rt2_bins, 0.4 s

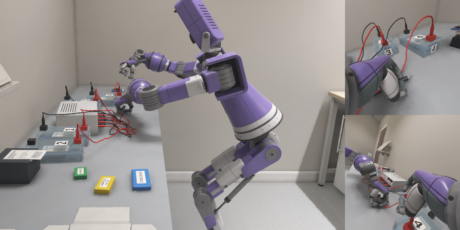R 553 -326 171, 3 57 -82, 56 67 49, 10, tips 17 29 107, 18 65 108, 7 44 74, -10 40 66. L 546 -187 2, -9 -39 -91, -97 23 0, 0, tips 17 -35 105, 19 -57 107, 6 -44 72, -10 -40 64. Base. Camera 315 1664 518, -2 -96 -27, -100 1 4

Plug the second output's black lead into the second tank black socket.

0 128 128 128 128 128 128 229 128 128 128 128 128 128 128 128 128 128 128 128 86 132 152 128 128 110 255 128 131 130 127 125 131 128 128 126 128 128 125 128 128 128
